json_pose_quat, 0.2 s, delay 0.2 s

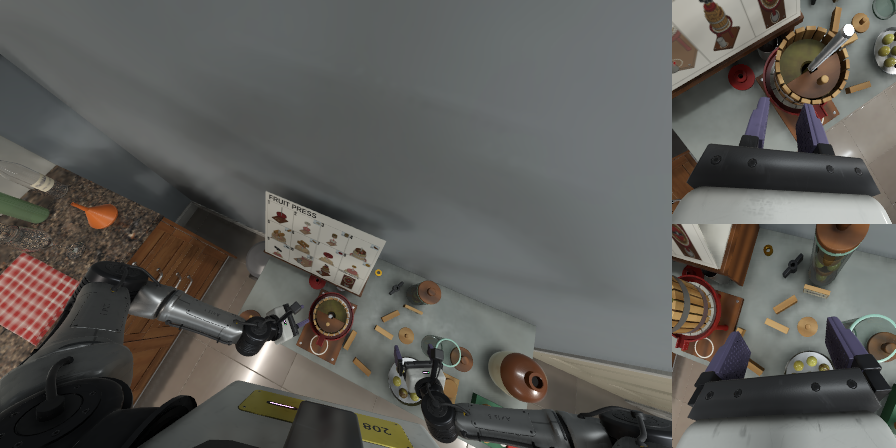R 146 -246 239, 62 15 -77, 23 -97 0, 94. L 179 122 235, 38 -52 -77, -81 -58 0, 36. Base. Head 11 69. Camera 215 11 1023, 36 7 -93, 19 -98 0
{"right": {"position": [0.146, -0.246, 0.239], "rotation": [0.039, -0.934, -0.107, -0.339], "gripper": 0.094}, "left": {"position": [0.179, 0.122, 0.235], "rotation": [0.155, 0.836, -0.430, 0.304], "gripper": 0.036}, "base": [0.000, 0.000, 0.000], "head": [0.195, 1.199]}

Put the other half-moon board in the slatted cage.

{"left": {"position": [0.178, 0.141, 0.239], "rotation": [0.101, 0.899, -0.291, 0.312]}}
